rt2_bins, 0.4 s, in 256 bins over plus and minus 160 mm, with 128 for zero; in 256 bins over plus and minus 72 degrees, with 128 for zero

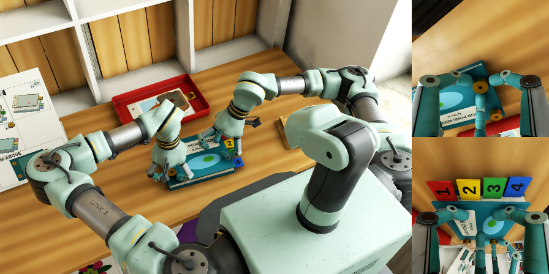R 461 -46 40, 6 40 -91, -80 56 19, 45, tips 0 -30 133, 27 16 133, -26 15 133. L 435 102 37, 0 0 -100, 1 100 0, 34, tips 0 25 132, 22 -13 133, -22 -12 133. Base. Camera -170 299 977, 56 -28 -78, -45 -89 0

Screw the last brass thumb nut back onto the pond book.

0 128 128 128 128 128 128 166 128 128 128 128 128 128 128 128 128 128 128 129 128 128 132 196 128 127 129 126 129 128 129 129 127 128 128 128
